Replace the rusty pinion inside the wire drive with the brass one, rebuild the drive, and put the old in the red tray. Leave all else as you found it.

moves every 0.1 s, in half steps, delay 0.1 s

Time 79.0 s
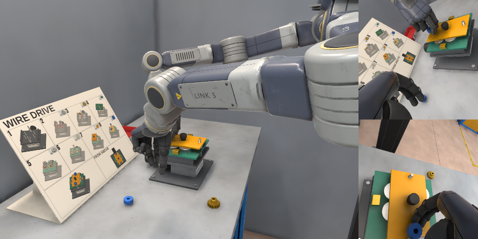C519 R490586466491597521542523412027t515525625i524567626m506567626r490543556l478542550e552524502 L487579394500600500541500409031t515476625i524430625m506430625r490460566l478461559e543513310

R498498499499616502500t500499500
R500496500499612502500
R497496500499608502500i500501500m500501500
R500498500498604499500r500499502l500499501
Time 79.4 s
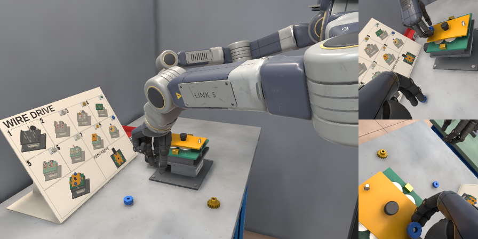C519 R489586466511597520452523415030t515524625i524569626m506568626r490543556l478542550e561528515 L487579395500600500541500409031t515476625i524430625m506430625r490460566l478461559e543513310

R500498503498600499500
R500498503499598502500t500501500i500499500r500497503l501497503
R500500503499596502500r500499505l500499504
R500500503500598500500r500499504l501499503e497498497
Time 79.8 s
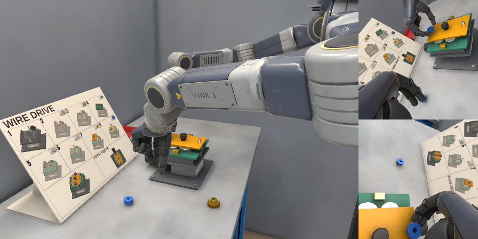C519 R489586466521597509410522461029t515524625i524568626m506569626r490540560l478539554e565529519 L487579394500600500541500409031t515476625i524430625m506430625r490460566l478461559e543513310

R502500504500602500500t500501500r500500503l501500505
R502498504500604500500r500500502
R503498505500610500500r500500502l500500504e474504466
R505498504500614500500r500500502l500500502
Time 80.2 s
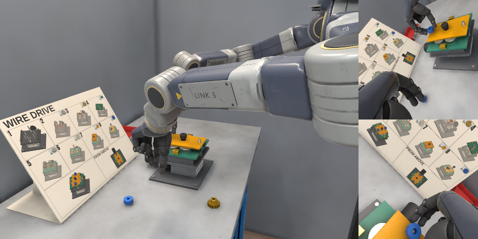C519 R489586467519597489414522547028t515525625i524568626m506569626r490540564l479539559e562530515 L487579394500600500541500409031t515476625i524430625m506430625r490460566l478461559e543513310

R506500505501616498500r500500502e466506444
R507502504501618498500r500500502e465502438
R507500504500618500500e466504434
R507500504498618499500e470504432
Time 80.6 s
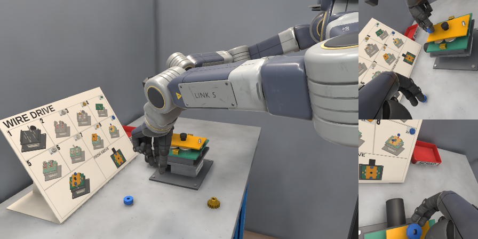C519 R489586467505597478472523593028t515525625i524568626m506569626r490540566l479539560e555532503 L487579394500600500541500409031t515476625i524430625m506430625r490460566l478461559e543513310

R510500500500618497500e473500432
R510500500501614498500e476498434
R508500499501576498500e486496457
R506500499500528500500
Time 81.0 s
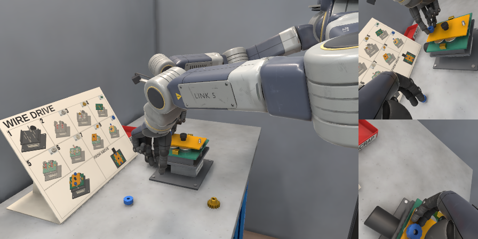C519 R490586467490597480545522586028t515525625i524568626m506569626r490540566l479539560e550532491 L487579394500600500541500409031t515476625i524430625m506430625r490460566l478461559e543513310

hold
hold
R503500503500500500500t500506500i500493500m500494500
hold
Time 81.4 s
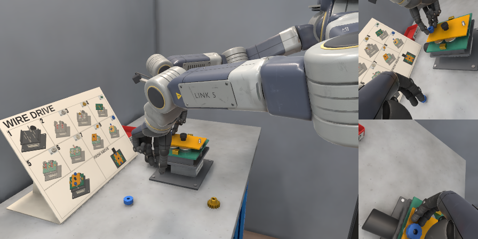C519 R490587467489597480547523585026t515526625i524566626m506567626r490540566l479539560e550532491 L487579395500600500541500409031t515476625i524430625m506430625r490460566l478461559e543513310

Rt500501500i500493500m500494500
Rt501506499i499496499m500497499
Rt502515496i498492497m500494497r500500498l500500498
R503500500500492500500t503524492i498489496m500490495r500500497l501500497
R502500501500450500500t503526491i498488496m499489495r500500497
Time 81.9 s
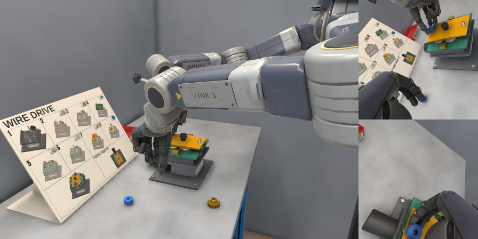C519 R490587467489597480546522586021t515527625i524563626m506564626r490540565l479539559e550532491 L487579395500600500541500409031t515476625i524430625m506430625r490460566l478461559e543513310

R497498503499406502500t502524492r500500497l501501497
R497498503499388502500r500500497e520500558
R497498503500384500500r500500497l500500498
R497498500500384500500i498488496r500500497l500500498e526490563
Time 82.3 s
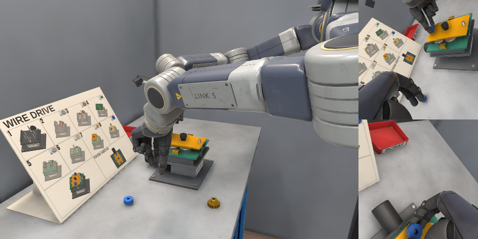C519 R490587467507597478470523593019t515528625i524562626m505563625r490540560l479540555e555532502 L487579394500600500541500409031t515476625i524430625m506430625r490460566l478461559e543513310

R498498499500384500500
R498498499500384500500r500501497l500501498e531492557
R501500498500384500500
R503498497497386500500e527490543
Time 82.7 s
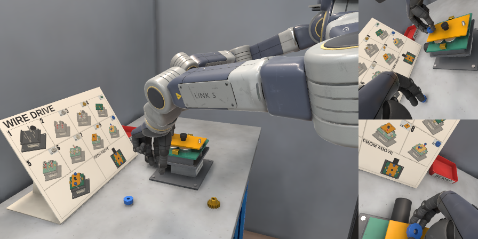C519 R489587466520597490414522545019t515528624i524562626m505563625r490541558l479541553e562530515 L487579394500600500541500409031t515476625i524430625m506430625r490460566l478461559e543513310

R503498497498388499500t500523492m501491496r499501499l500501499e519484534
R504500498500394500500e508480522
R504498498497400500500
R506498499498404499500r500502499l500500499
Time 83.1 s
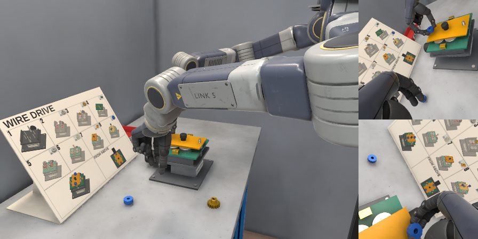C519 R490586466520597510412523458019t515529624i524563626m506564625r490542556l478542551e564527520 L487579394500600500541500409031t515476625i524430625m506430625r490460566l478461559e543513310

R506500499498404499500
R506500499498402499500
R507500501498400499500e471492466
R507500501500396500500
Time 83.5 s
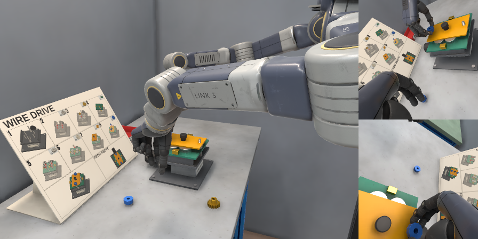C519 R490587466510597520455523414019t514529624i524563626m506564625r490543556l478542551e561527515 L487579394500600500541500409031t515476625i524430625m506430625r490460566l478461559e543513310

R506498502500390500500
R507498504501384498500
R507500504501384498500e450470425
R507498504501390498500e457468426
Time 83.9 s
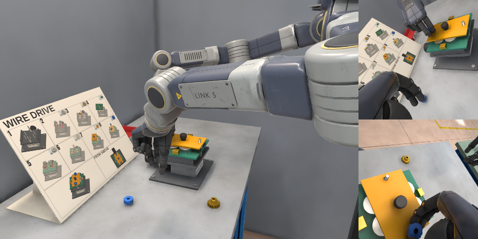C519 R490587466489597520545523414019t514529624i524563626m506564625r490543556l478542551e551523503 L487579394500600500541500409031t515476625i524430625m506430625r490460566l478461559e543513310

R505498504500428500500e471480448
R503498503498472499500
hold
hold
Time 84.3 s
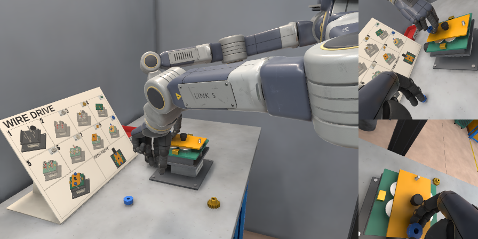C519 R490586466484598514571522433019t514529624i524563626m506564625r490543556l478542551e548520496 L487579394500600500541500409031t515476625i524430625m506430625r490460566l478461559e543513310

Rt502518495i498489497m500491497
R504498501502502501500t501507498i499496499m500497499
Rt500499500i500501500m500501500
R503500503502508501500t500498500i500502500m500502500
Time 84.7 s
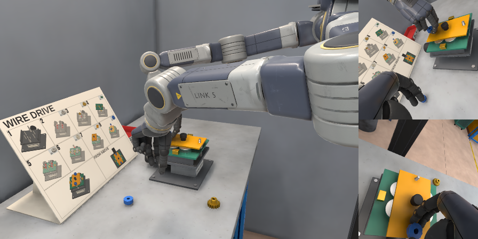C519 R490586466484598515570522432021t514528624i525563626m506565625r490543556l478542551e548520497 L487579394500600500541500409031t515476625i524430625m506430625r490460566l478461559e543513310

R502498501500548500500t500497500i500503500m500503500
R498498499500592500500t500497500i500503500m500503500
R498498499500612500500e538524564
R500496500500616500500t500499500i499503500m500500499r500499501l500499501
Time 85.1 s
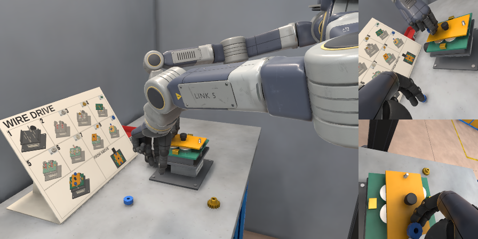C519 R490586466493597522532523408028t514525624i525567626m506568625r490543556l478542551e554524507 L487579394500600500541500409031t515476625i524430625m506430625r490460566l478461559e543513310

R500498500499612502500t501501500r500499502e543516558
R497498500499608502500t501501500i499501499m500499500r500497504l501498505
R499498502500604500500r500498506l501499504
R500498503500600500500i500499500m500500501r500499503
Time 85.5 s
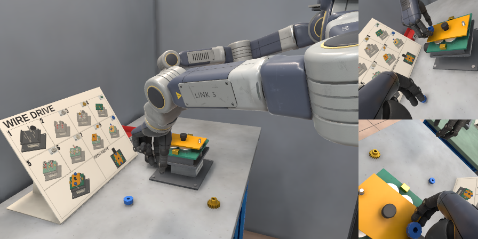C519 R490586466511597520452523415028t515525624i524569626m506568625r490541559l478540554e562527517 L487579395500600500541500409031t515476625i524430625m506430625r490460566l478461559e543513310

R500498503499598502500r500500502l500500502
R500500503499598502500r500500502
R502500504500598500500l500500502
R503498505500600500500r500500502
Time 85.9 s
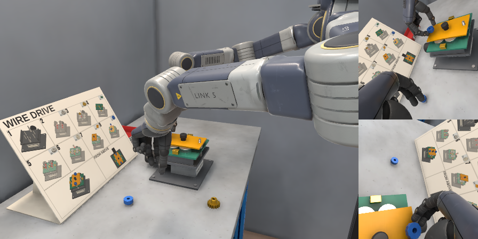C519 R489586466521597507407523470028t515525624i524568626m506568626r490540563l478540557e564528519 L487579395500600500541500409031t515476625i524430625m506430625r490460566l478461559e543513310

R502498504500604500500r500500502l501500502e482502478
R502498504500610500500r500500502
R503498505500616500500r500500502e467506452
R506500505500618500500l500500501
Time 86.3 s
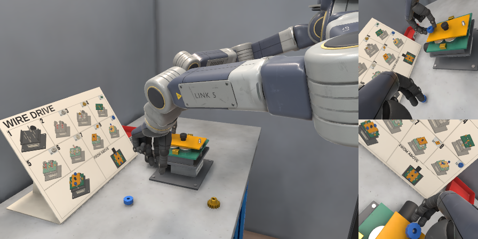C519 R489586466520597489414523547028t515525624i524568626m506568626r490540565l479540559e560529513 L487579394500600500541500409031t515476625i524430625m506430625r490460566l478461559e543513310

R507500504500618500500e465506438
R509502502501616498500e465502433
R507500504501616498500e469500433
R509500502498618499500e473502434
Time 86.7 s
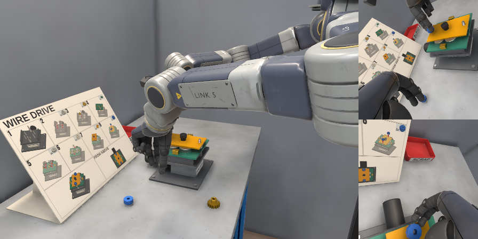C519 R490586467501597478493522597028t515525624i524568626m506568626r490540566l478539559e553531500 L487579394500600500541500409031t515476625i524430625m506430625r490460566l478461559e543513310

R508500499498614499500e477498437
R508502499501576498500
R507500501501530498500
hold
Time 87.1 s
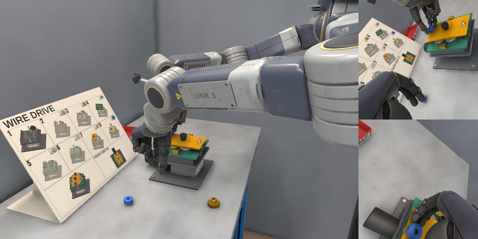C519 R490586467490598480547522585028t515525624i524568626m506568626r490540566l478539559e550531491 L487579394500600500541500409031t515476625i524430625m506430625r490460566l478461559e543513310

R503498503
Ri500496500m500497500 Lt500499500i500501500m500501500
Ri500493500m500494500 Lt500495499m500502500
Ri500493500m500494500 Lt500499500m500501500
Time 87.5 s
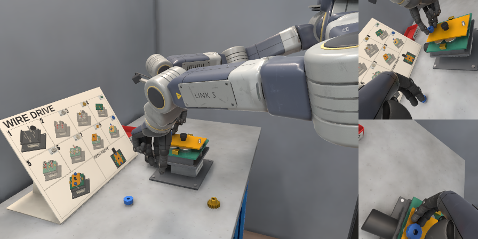C519 R490586467490597480547522585025t515525624i524565626m506565626r490540566l478539559e550531491 L487579394500600500541500409029t515475624i524431625m506431625r490460566l478461559e543513310

Ri500493500m500494500
Rt501507498i499496498m500496498
Rt502517496i498493497m499493496r500500497l501500498
R501498498499496502500t502525493i498490496m499490495
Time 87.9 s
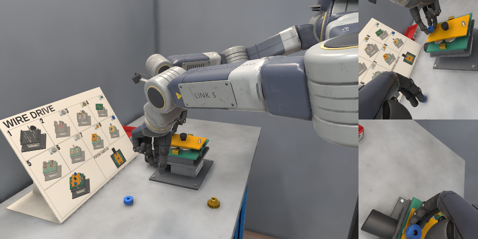C519 R490586467490597480547522585022t515525624i524561626m507563626r490540566l478539559e550531491 L487579395500600500541500409028t515475625i524431625m506431625r490460566l478461559e543513310

R500498500499460502500i498489496r500500497l501500497
R499498502499414502500i498488496m500488495r500500497
R497498503500390500500r500500497l500500498e518498554
R497498500500384500500r500500497l500500498
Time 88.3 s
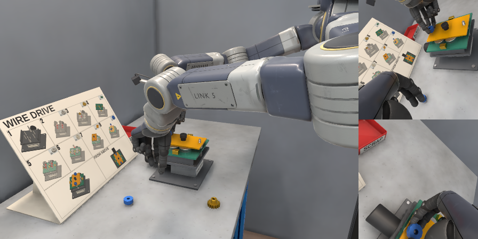C519 R490586467498597477507523597020t515527624i524562625m506563625r490540562l479540556e553531499 L487579394500600500541500409029t515475625i524431625m506431625r490460566l478461559e543513310

R498498499500384500500r500500497l500500498e526492563
R498498499499384502500
R500498497499382502500r500501497l500501498e532490559
R501498496500384500500
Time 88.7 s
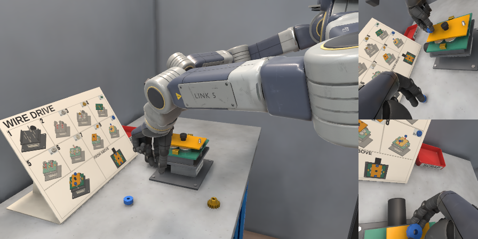C519 R489586466518597487422523558020t515527624i524561625m507562625r490540558l479540553e559530512 L487579394500600500541500409029t515475625i524431625m506431625r490460566l478461559e543513310

R503498497500386500500e526490541
R503500497498388499500m499489495r500501499l500501499e521486535
R504498498498394499500e512484523
R506498499499400502500
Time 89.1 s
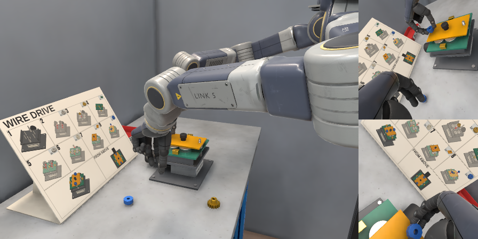C519 R489586466523597503403523489020t516527624i524561625m506562625r490542557l478541552e564526519 L487579394500600500541500409029t515475625i524431625m506431625r490460566l478461559e543513310

R506500499499402502500t500522492r499501499l500501499
R506500499498404499500e489500488
R507498501498404499500
R506498502498400499500
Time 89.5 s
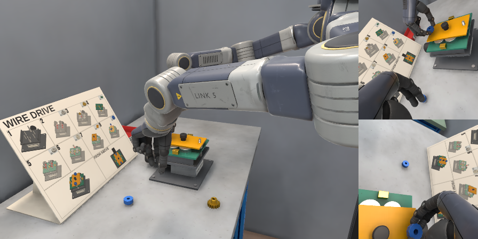C519 R490586466514597517437523426020t515527624i524562626m506562625r490542556l478542551e562527518 L487579394500600500541500409029t515475625i524431625m506431625r490460566l478461559e543513310

R506500502501396498500
R507498504501390498500e455478445
R507498504500386497500
R506500505498384499500
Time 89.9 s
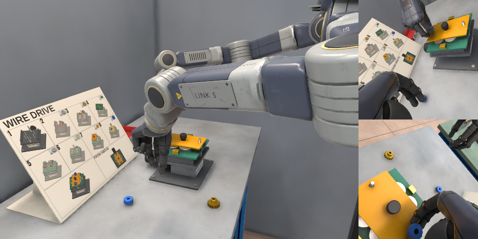C519 R490586466495597522521523405019t514528624i524562626m506563625r490542556l478542551e554524507 L487579394500600500541500409029t515475625i524431625m506431625r490460566l478461559e543513310

R506500505500386500500
R505494504501420498500 L506498518
R503488503501466498500 L511498543500502500500
R503474503 L517498571e453496529
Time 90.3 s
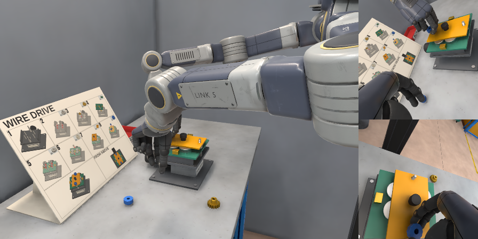C519 R490586466484597516570523432019t514528623i524562626m506563626r490542556l478542551e548521497 L488579397500600500541500409029t515475625i524431625m506431625r490460566l478461559e540513311

R502458504 L525498593500504500500e437492542
R508458522498520499500e506480531 L529498604e430496554
R516470544497546500500 L528498605502504501500e431502562
R521482566496568499500 L529498606502504501500
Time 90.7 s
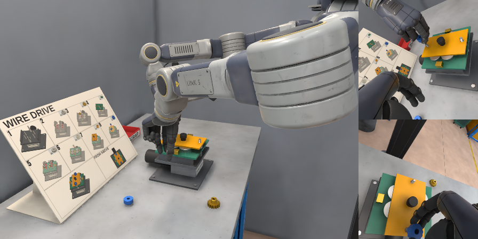C519 R491578471486597517558523422019t514528623i524561626m506563626r490542556l478542551e551518505 L493579420500600500538500407029t515475625i524431625m506431625r490460566l478461559e526512323

R524492579494580501500 L531498608500504500500
R524498584494586501500 L528498608500504500500
R523500583494586501500e578520579 L526498604e448512592
R523500583494586501500e578516569 L527498602502504501500e454508597
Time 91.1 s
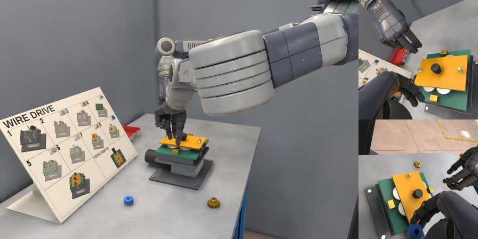C519 R495577486496598519508519402019t514528623i524561626m506563626r490542556l478542551e567523525 L498579441500600500535500406029t515475625i524431625m506431625r490460566l478461559e513515342

R523498583494586501500e581518559 L526498601e463510599
R523502583494584501500e580520547 L522514577500502500500
R523506583494584501500e578518538 L513532541500502500500
R522526577494582501500e574524527 L506538515502502501500
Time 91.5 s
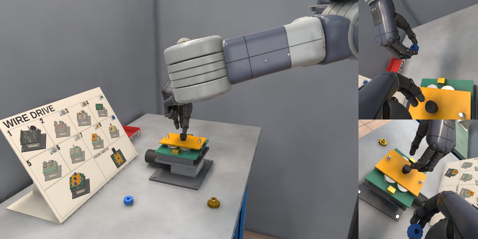C519 R500578505507599514447515417019t514528623i524561626m506563626r490542556l478542551e586527536 L503581460501600499533499406029t515475625i524431625m506431625r490460566l478461559e508518358

R521546572497578500500 L502530501
R517570555497560500500t503521494m500487495r500501500 L501518496
R509586536499538502500
R505598519500520500500e511542480
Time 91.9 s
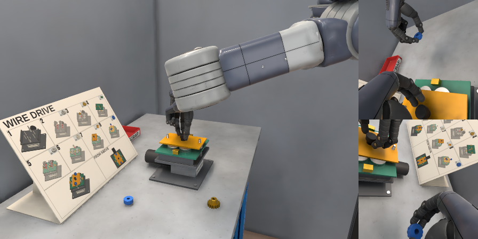C519 R504590519511599506412513453019t514528624i524561626m506563626r490543556l478542551e598536537 L503587461500600500533500405029t515475625i524431625m506431625r490460566l478461559e508521359

R504600508500508500500e498536477
R503588500
R503568497
R503548497502500501500
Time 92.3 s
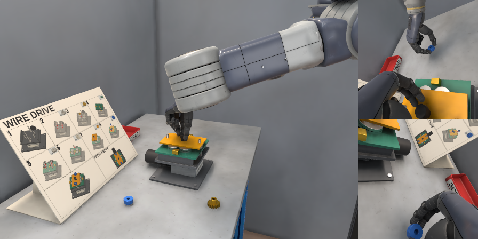C519 R505612521512599504410513459019t514528624i524561625m507563626r490543556l478542551e597543532 L503587461500600500533500406029t515475625i524431625m506431625r490460566l478461559e508521359

R501532498
R503516497
hold
hold
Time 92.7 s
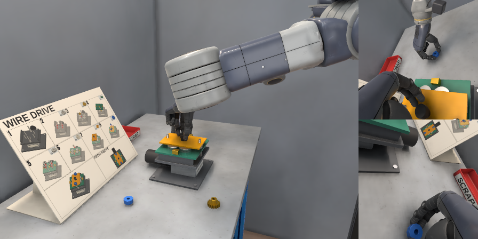C519 R505617521512599505410513459019t514528624i524561625m507563626r490543556l478542551e597546530 L503587461500600500533500405029t515475625i524431625m506431625r490460566l478461559e508521359

hold
hold
R500498497
R499498494
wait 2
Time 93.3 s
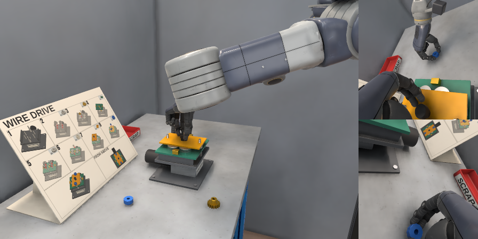C519 R504617521512599505410513459019t514528624i524561625m507563626r490543556l478542551e597546530 L503587461500600500533500405029t515475625i524431625m506431625r490460566l478461559e508521359

hold
Rt502514496i499492497m499492496 L503500497t500495500i500505500m500505500
Rt500503499i500498499m500498499 Li500510500m500510500
Rt500499500i500501500m500501500 Lt500495500i500507500m500505500
Rt500498500i500503500m500502500 L503498497t500495500i500502500m500505500
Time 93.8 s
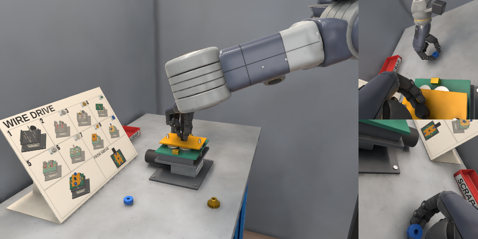C519 R504617521512599505410513459022t514526624i524562625m507564626r490543556l478542551e597546530 L503587461500600500533500405019t515472625i524438626m506438626r490460566l478461559e508521358

Rt500497500i499504500m500503500 Lt501491498i499502499m500502499
Rt500496500i499507500m500507500r500499501l500499501 Lt502483495i499507498m499507497r500500497l501500498
R501494498t501497500i500506500m500506500r500498504l501498503 Lt502477491i498511496m499510494
R501486498t501500500m500503500r500499503l501498506 Lt502479492r500500497l501500497
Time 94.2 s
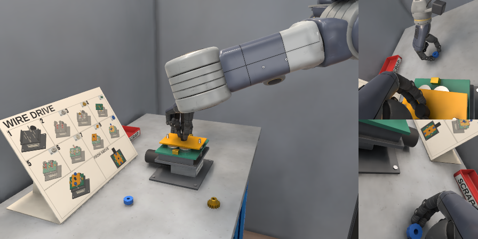C519 R505617521512599505410513459031t514522624i523568625m507569626r490542557l478542551e597545530 L503587461500600500533500405016t515469624i524437625m506438625r490460564l479461558e508521358

R503472500r500499506l500499503 L501492498t502478492i498513496m500512495r500500497
R503456500l500500502 L501486498m500511496r500500497l500500498
R501432498r500500504l500500502e499468523 L501476498r500500497l500500498
R503410497r500500502 L503468497
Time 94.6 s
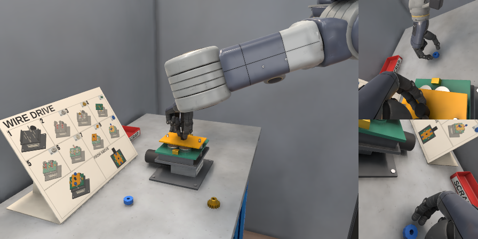C519 R504609521511599505410512459033t515523624i524570625m507571626r490541563l478540556e598542533 L503585461500600500533500406015t516468624i524438625m506439625r490460561l479460555e508520358

R503398490r500500502 L504458498r500499497l500499498
R506396477l501500501 L504456493
R511406455499498502500e500464518 L502470460l500499498e506478464
R516424433497498503500r500499501l500500501e500472513 L502488424r499499499l500499498e518484430
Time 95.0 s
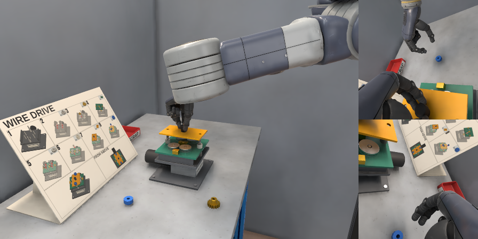C519 R505585516510599505410512459032t515523624i524570625m507571626r490541565l479540558e599533538 L503577457500600500533500405015t515468624i524438625m506439625r491459557l479459553e508515354

R519448410497498503500e496488505 L504496403e532490410
R522468397499496504500l500499501e493502496 L506498394e543490406
R523486392498494506500e489510491 L505498393t501478492r500499499e553486406
R523496392496496505500e485516487 L505500396e559482412
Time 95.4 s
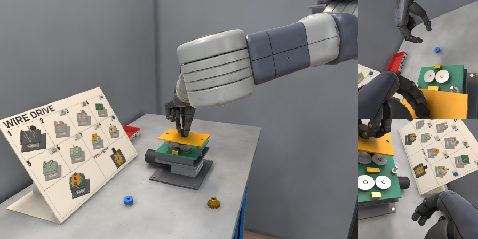C519 R510577494507600504411508456032t515523624i524570625m507571626r490540566l478539559e599533538 L504576435500600501533501406015t515468624i524438625m506439625r490458557l478459551e518513332

R522500394496496505500e477518484 L504500397e565478417
R522500394496496505500e473518483 L504500397e573478423
R525500394496496505500e468518479 L504502397e580482431
R525502397498496506500e465522474 L505508399e583488439
